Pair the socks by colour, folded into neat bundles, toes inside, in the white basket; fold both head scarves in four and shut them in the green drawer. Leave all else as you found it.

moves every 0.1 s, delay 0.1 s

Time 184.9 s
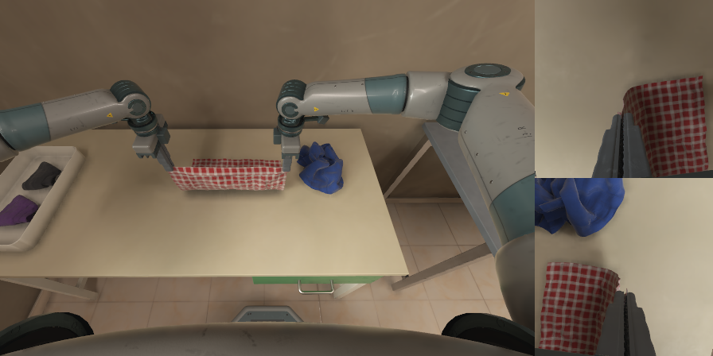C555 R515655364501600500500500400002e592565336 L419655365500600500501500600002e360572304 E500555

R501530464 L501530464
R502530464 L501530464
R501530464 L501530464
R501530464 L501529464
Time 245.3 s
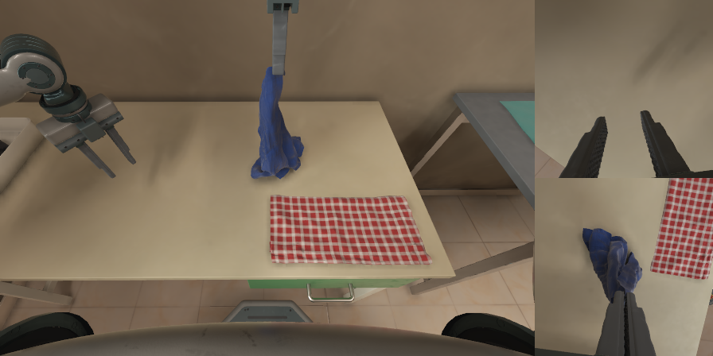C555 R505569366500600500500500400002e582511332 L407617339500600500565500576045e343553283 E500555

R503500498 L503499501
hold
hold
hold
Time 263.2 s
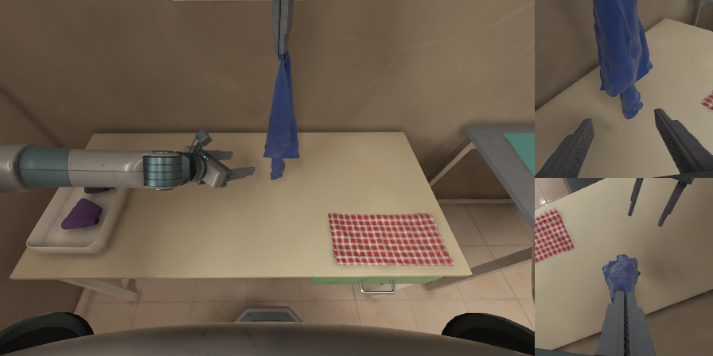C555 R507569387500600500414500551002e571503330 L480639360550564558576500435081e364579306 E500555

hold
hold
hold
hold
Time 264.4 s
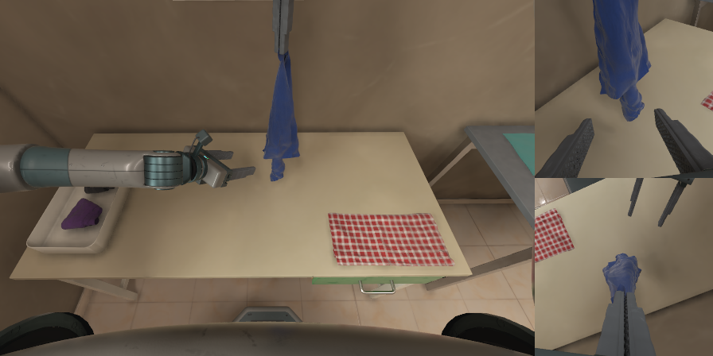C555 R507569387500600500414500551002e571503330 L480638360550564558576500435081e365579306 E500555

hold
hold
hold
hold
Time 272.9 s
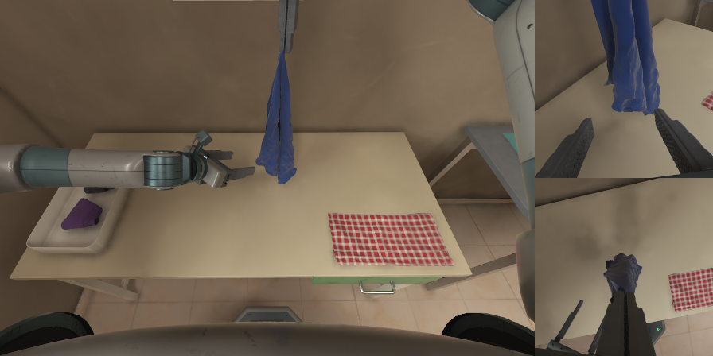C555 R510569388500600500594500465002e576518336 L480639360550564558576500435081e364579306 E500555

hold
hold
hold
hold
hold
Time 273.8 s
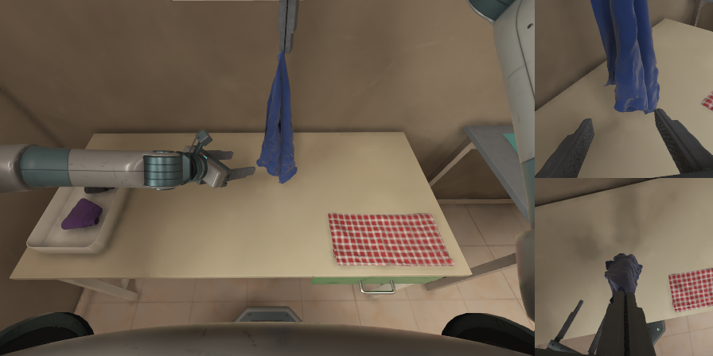C555 R510569388500600500594500465002e576518336 L480639360550564558576500435081e364579306 E500555

hold
hold
hold
hold
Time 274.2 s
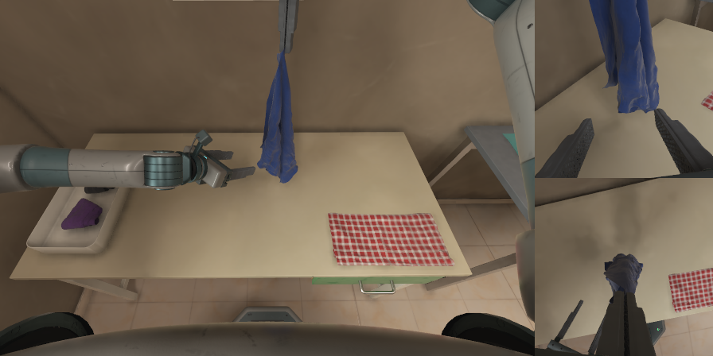C555 R510569388500600500594500465002e576518336 L480639360550564558576500435081e364579306 E500555

hold
L505502508500500500491
L508506517500500500484
L511508525
L512509528501500500492
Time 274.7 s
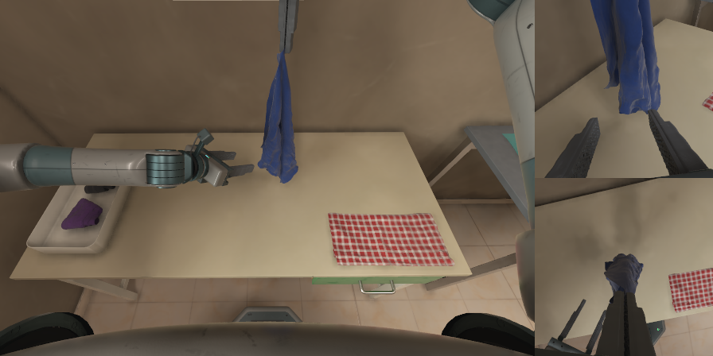C555 R510569388500600500594500465002e576518336 L480639361550564558576500435065e366579307 E500555

L512509529
L512509528500500500493
L512509528
L512509528500500501492
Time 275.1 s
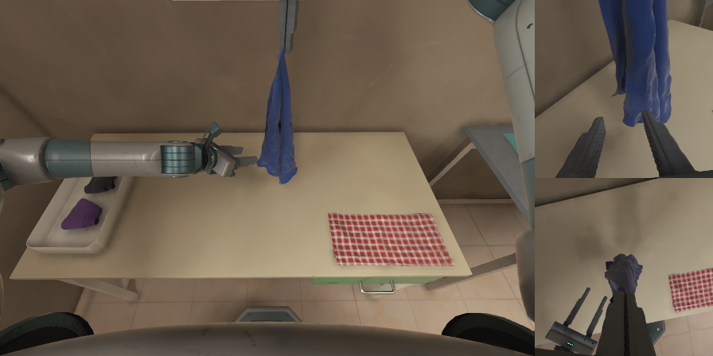C555 R510569388500600500594500465002e576518336 L484643372550564558576500435050e371580311 E500555

L512510528
L511509527
L509506519
hold
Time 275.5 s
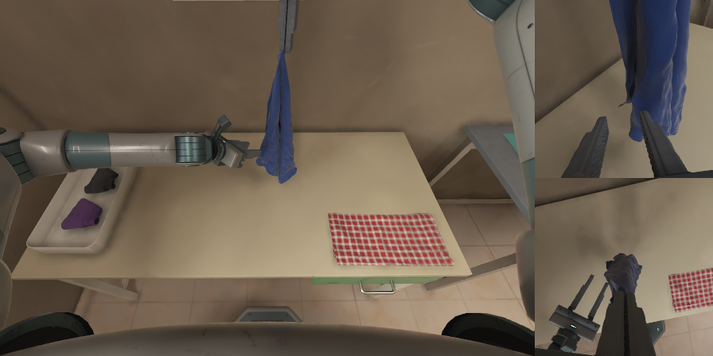C555 R510569388500600500594500465002e576518336 L488646381550564558576500435042e376581316 E500555

L502499503
hold
hold
hold
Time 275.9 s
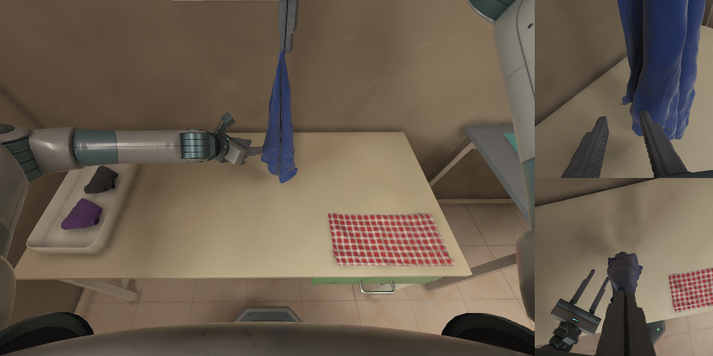C555 R510569388500600500594500465002e576518335 L489647384550565558576500435042e378581317 E500555

hold
hold
hold
hold
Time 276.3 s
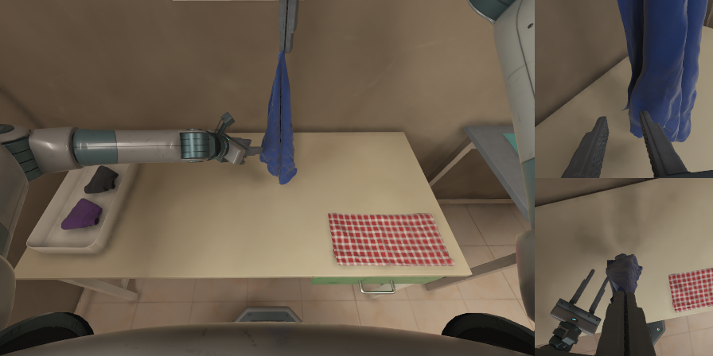C555 R510569388500600500594500465002e576518336 L489647384550564558576500435042e378581317 E500555

hold
hold
hold
hold
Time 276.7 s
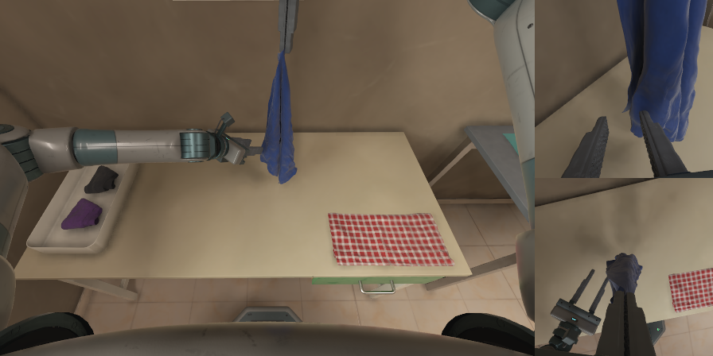C555 R510569388500600500594500465002e576518336 L489647384549564558576500435042e378581317 E500555

hold
R501499498500495500500 L500499498501502499500
R501499498500491500500 L500499496501505499500
R500499498500487500500 L499499495501507499500
R500499498500486500500 L499498495500508499497
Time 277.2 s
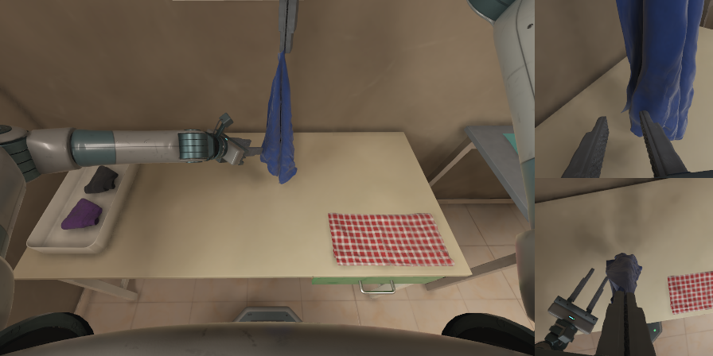C555 R510569388500600500596500471002e576518336 L489647384552564557574500433042e377581317 E500555

R501499498500485500500 L499499495500509500500
R501499499500485500500 L498499495500509500500
R501499499500485500500 L499499495501508500500
R501499498500485500500 L499499495501508499500
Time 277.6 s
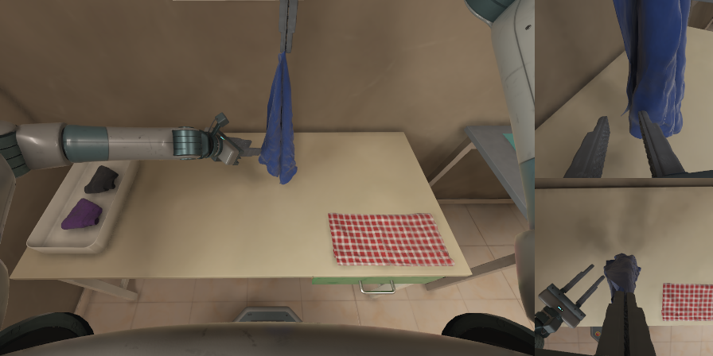C555 R510569388500600500599500487002e576519336 L488647383557563552567500426039e375577316 E500555

R501499498500485500500 L499498495500508499500
R501499498500485500500 L498498495500509499500
R501499498500486500500 L499498495500509499500
R501499498500486500500 L499498495501509499497
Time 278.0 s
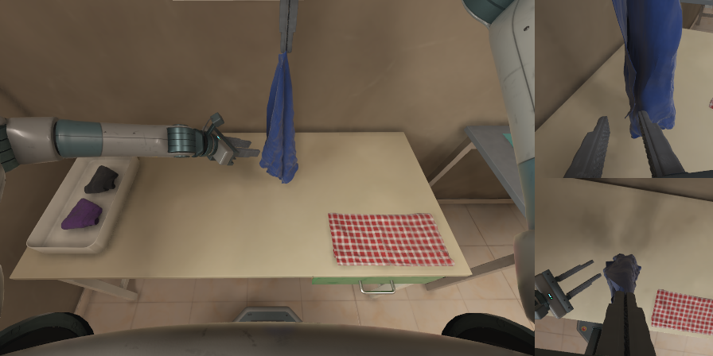C555 R510569388500600500600500504002e575520336 L487647381563562547560500420039e374573317 E500555

R501499498500486500500 L499499495501508500500
R501499498500485500500 L499499495501508500500
R501499498500485500500 L499499495500508500500
R501499498500486500500 L499498495500508500500
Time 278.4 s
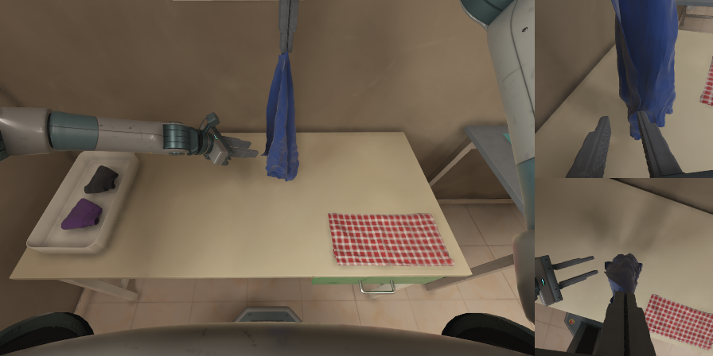C555 R510569388500600500598500520002e575520336 L487647380567562541552500415036e373567318 E500555

R502499499500490501500 L499498496500506500500
hold
hold
R501498498
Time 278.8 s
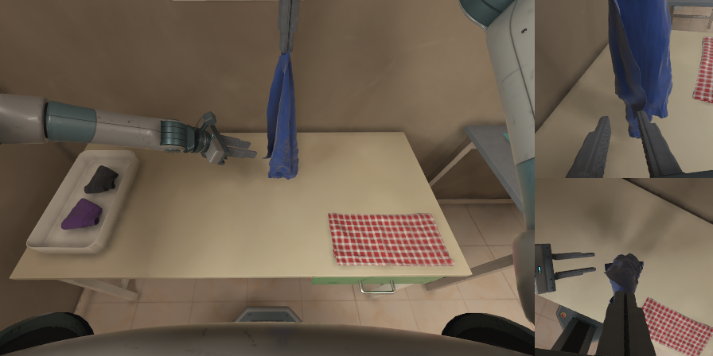C555 R510569388499600500595501530002e575521336 L486646379570561537547500412036e375561320 E500555

hold
hold
R501499498
hold
hold
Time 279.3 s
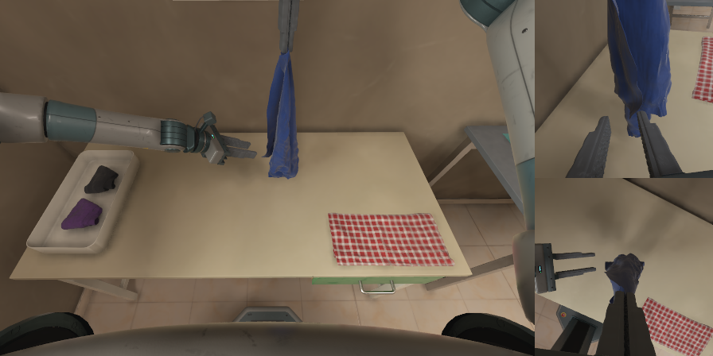C555 R510569388499600500595501530002e576521336 L486646379570561537547500412036e375560320 E500555

hold
hold
hold
hold
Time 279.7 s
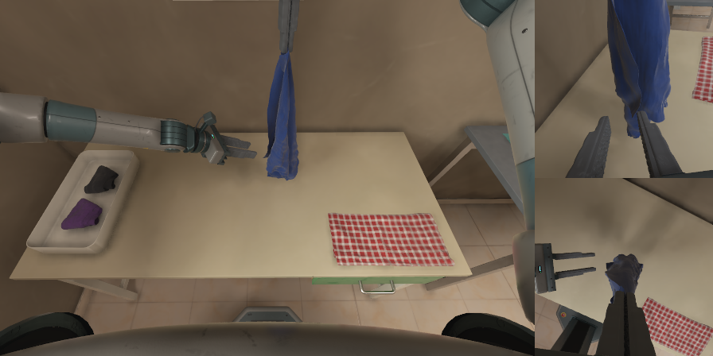C555 R510569388499600500595501530002e576521336 L486646379570561537547500412036e375560320 E500555

hold
hold
hold
hold
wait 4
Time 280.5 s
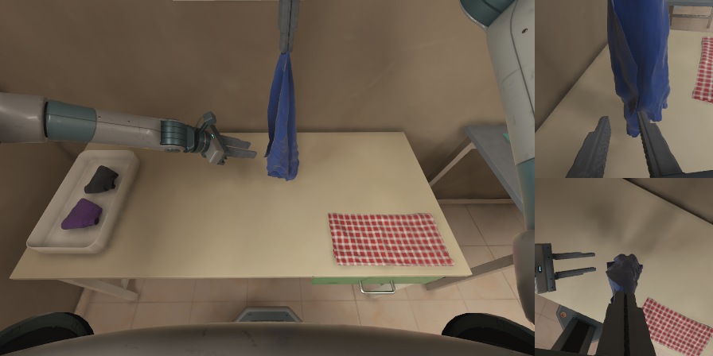C555 R510569388499600500595501530002e576521336 L486646379570561537547500412036e375560320 E500555

hold
hold
hold
hold
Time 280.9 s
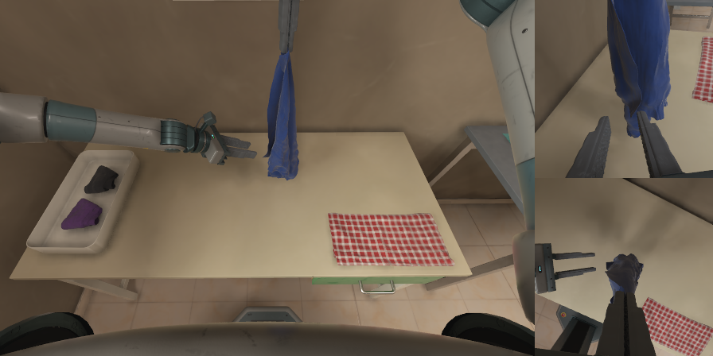C555 R510569388499600500595501530002e576521336 L486646379570561537547500412036e375561320 E500555

hold
hold
hold
hold
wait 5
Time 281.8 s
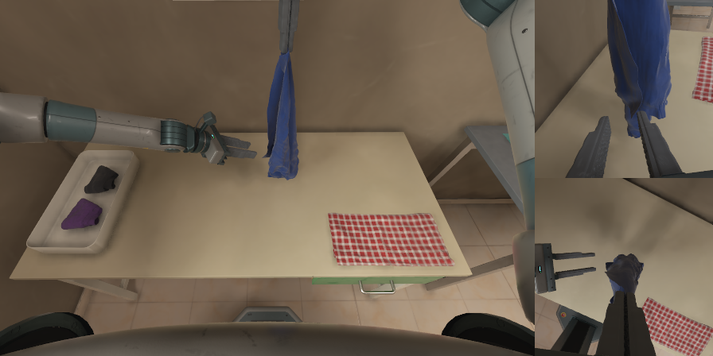C555 R510569388499600500595501530002e576521336 L486646379570561537547500412036e375560320 E500555

hold
hold
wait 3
L507503499
L512507499
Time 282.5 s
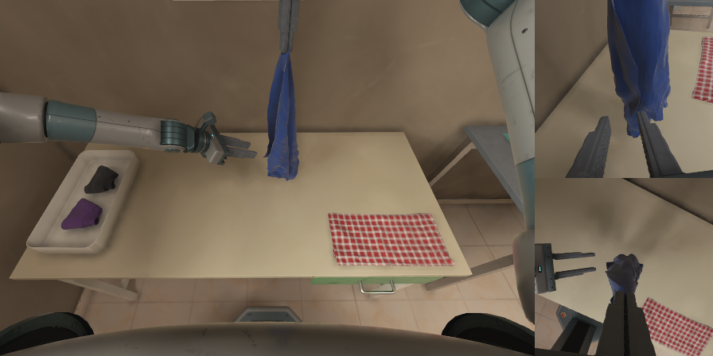C555 R510569388499600500595501530002e576521336 L486646379570561537547500412036e375560320 E500555

L517511500
L518512500
L518512501
L517513500
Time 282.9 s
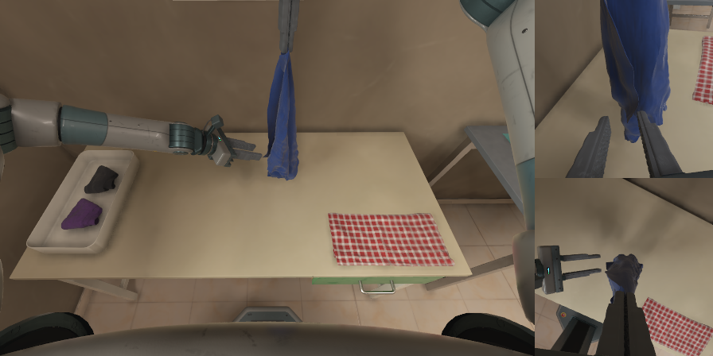C555 R510569388499600500595501530002e576521336 L491650380570562537547500412036e378565321 E500555

L516511501
L516511502
L514510505
L514510505
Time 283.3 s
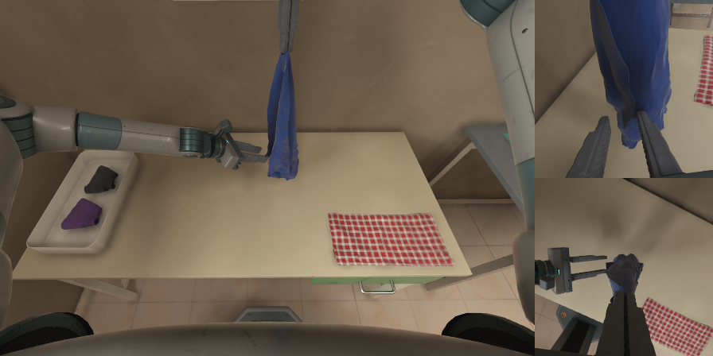C555 R510569388499600500595501530002e576521336 L496654381570562537547500412036e382570323 E500555

L514510506
L512510505
L509507503
hold
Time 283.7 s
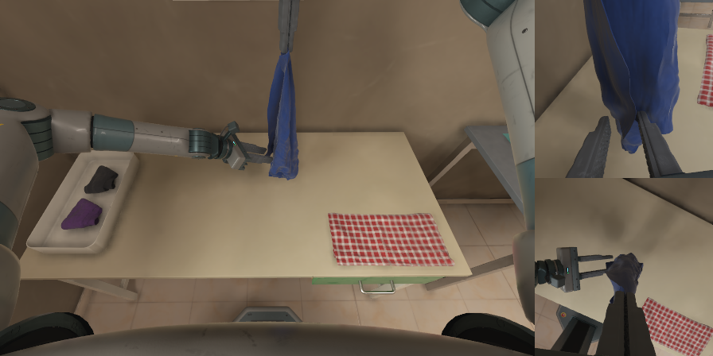C555 R510569388499600500595501530002e575521336 L500658383570562537547500412036e386573325 E500555

hold
hold
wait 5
L501499498
hold
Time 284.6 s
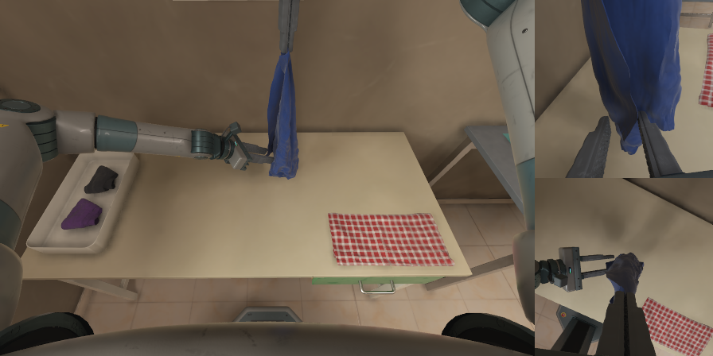C555 R510569388499600500595501530002e575521336 L500658383570562537547500412036e387574325 E500555

hold
hold
L501499497500500500491
L502499496500500500482
L503499495
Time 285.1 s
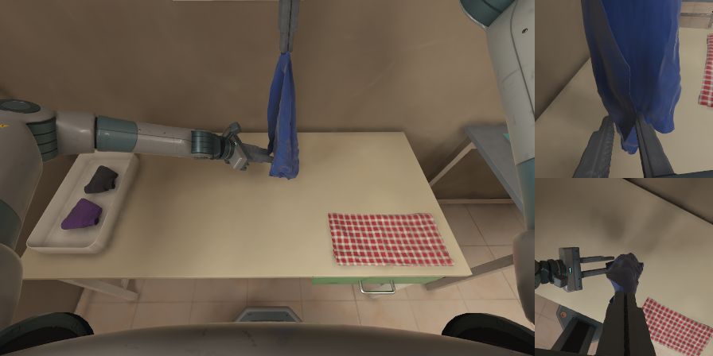C555 R510569388499600500595501530002e575521336 L501658383570561537547500412027e387574325 E500555

L503499495500500500482
L503499495
L503499495
L502499495
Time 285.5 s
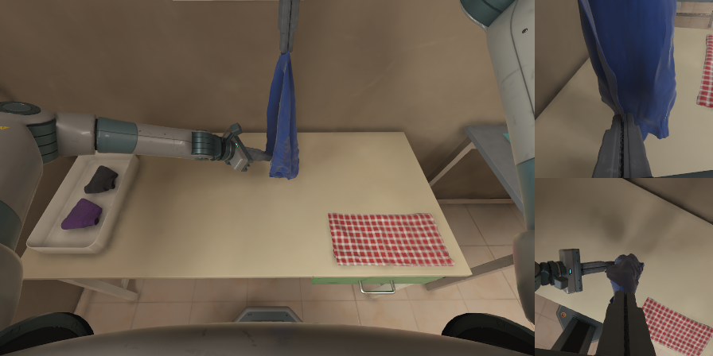C555 R510569388499600500595501530002e575521336 L501658382570562537547500412002e387575325 E500555

hold
hold
hold
hold
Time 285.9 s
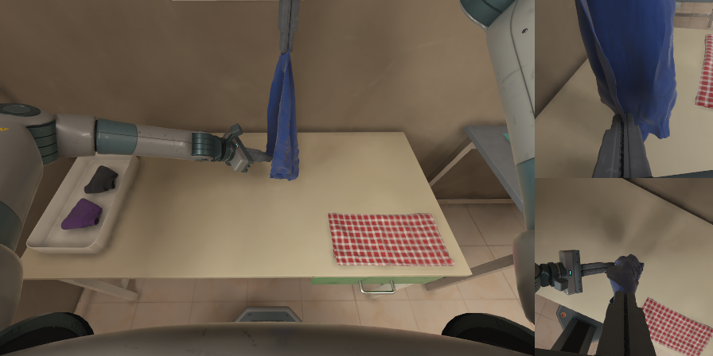C555 R510569388499600500595501530002e575521336 L502658381570561537547500412002e387576325 E500555

hold
hold
hold
hold
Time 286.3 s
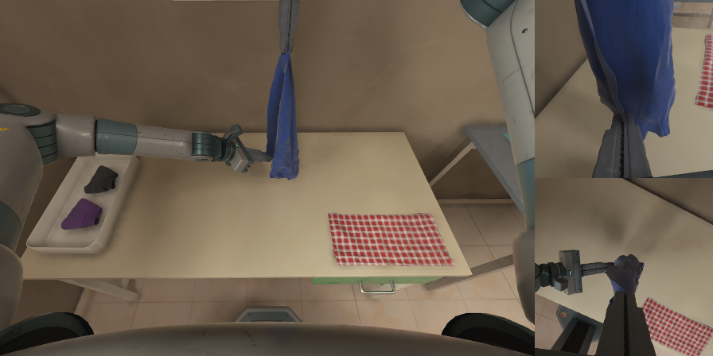C555 R510569388499600500595501530002e575521336 L502658381570561537547500412002e387576324 E500555

hold
hold
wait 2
R504502498500499499500 L492498501498498501500
R508505497501498499500 L483497504497496503500
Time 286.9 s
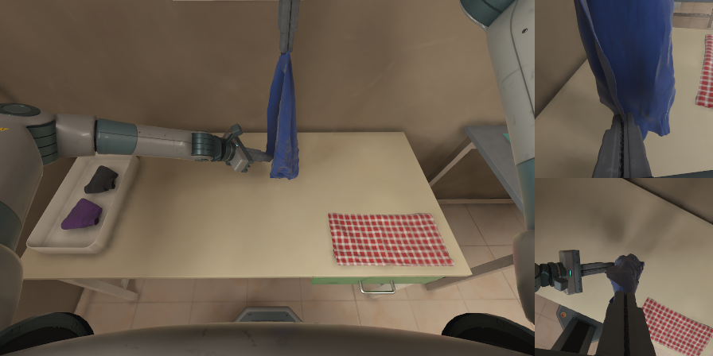C555 R510569388499600500595501530002e575521336 L502658381570561537547500412002e387576325 E500555

R511508497 L475496506495495505500
R512508497501498500500 L472495506495494506500
R512509497500498500500 L469492504494494506500e499461507
R512509497e507504500 L465489502494493506500
